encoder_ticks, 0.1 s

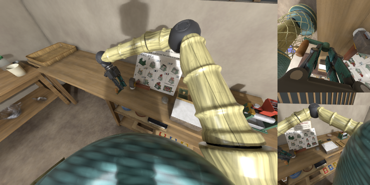R joints 109 -9 65 82 124 100 15, 596 213 163, -23 -52 -82, 91 -42 0, 23. Torso joints 631. Camera 126 11 675, 63 10 -77, 15 -99 0
3292,1942,2785,2983,3460,3182,2221,23,631

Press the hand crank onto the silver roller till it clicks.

3308,1954,2797,3014,3478,3185,2240,0,631
